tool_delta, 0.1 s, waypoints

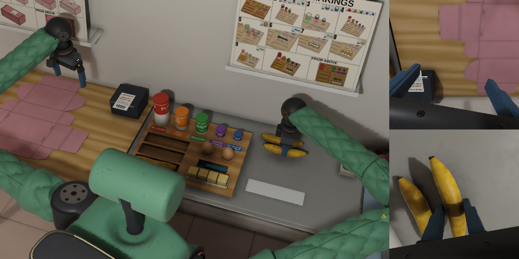R 341 1310 1125, 0 100 1, -28 1 -96, 30. L -446 1115 1298, 0 100 0, -85 0 52, 110. Camera 1359, 0 73 68, 100 -1 0

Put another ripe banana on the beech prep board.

R444517475499500500495 L499500500500500500500
